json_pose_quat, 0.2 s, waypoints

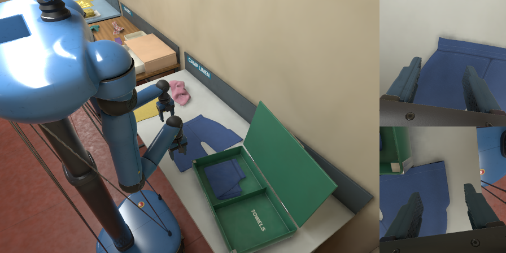R 315 -93 132, 0 0 -100, -100 9 0, 60. L 414 192 132, 0 -1 -100, 100 -5 0, 60. Base. Camera -38 -802 1111, 37 61 -70, 83 -56 -4
{"right": {"position": [0.315, -0.093, 0.132], "rotation": [0.001, 0.676, -0.737, 0.000], "gripper": 0.060}, "left": {"position": [0.414, 0.192, 0.132], "rotation": [0.002, 0.725, 0.689, -0.001], "gripper": 0.060}, "base": [0.000, 0.000, 0.000]}

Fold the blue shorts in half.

{"right": {"position": [0.316, -0.084, 0.132]}, "left": {"position": [0.414, 0.192, 0.133]}, "base": [-0.001, -0.009, 0.000]}
